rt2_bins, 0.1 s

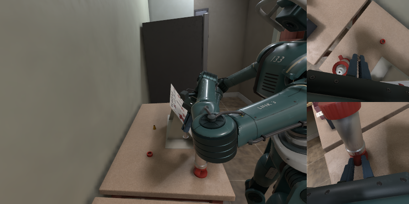R 342 142 44, 8 85 -52, 100 -10 0, 19. L 408 186 221, 34 29 -89, 67 -74 2, 6. Base. Camera 276 705 555, 43 -83 -36, -90 -42 -10

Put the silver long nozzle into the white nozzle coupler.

0 128 128 128 128 128 128 254 113 125 133 128 128 140 255 128 128 128
